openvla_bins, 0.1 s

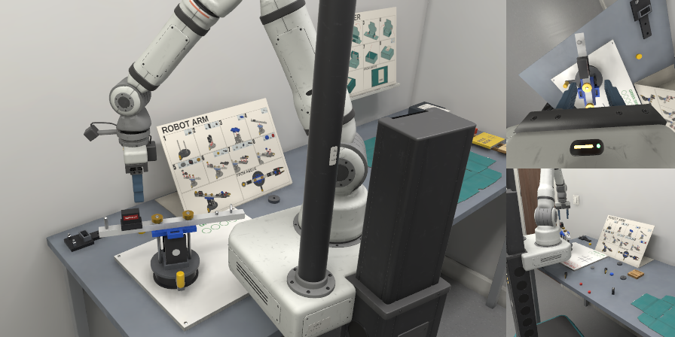R -260 49 1153, -3 89 46, -24 -46 86, 52. Base. Camera 827, 2 -89 -45

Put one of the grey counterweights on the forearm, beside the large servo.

140 127 145 129 130 130 121 128 128 128
